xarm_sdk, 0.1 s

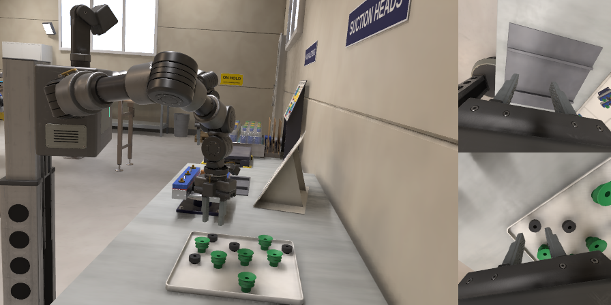R 479 -344 65, 1 0 -100, 82 -58 1, 40. L 528 390 167, 0 0 -100, 97 -25 0, 61. Base. Camera 328 -1397 450, 17 97 -18, 98 -16 7
right.set_servo_cartesian([479.2, -343.5, 64.9, 179.7, -0.2, 54.8])
right.set_gripper_position(310)
left.set_servo_cartesian([528.2, 390.2, 166.6, -179.8, 0.1, 75.8])
left.set_gripper_position(471)
base.move(0.0, 0.0, 0.0)

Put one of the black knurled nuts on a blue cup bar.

right.set_servo_cartesian([479.3, -343.5, 64.0, 179.7, -0.2, 56.0])
